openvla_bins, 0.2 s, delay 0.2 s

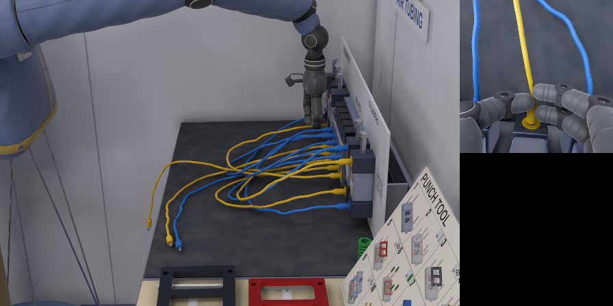R 250 -81 2071, 4 92 40, -1 -40 92, 0, tips 0 -14 160, 15 5 160, -15 10 160. Base. Camera 821, -3 -92 -40

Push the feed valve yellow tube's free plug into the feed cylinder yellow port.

128 128 128 128 128 128 0 128 128 128 128 128 128 128 128 128 128 128 128
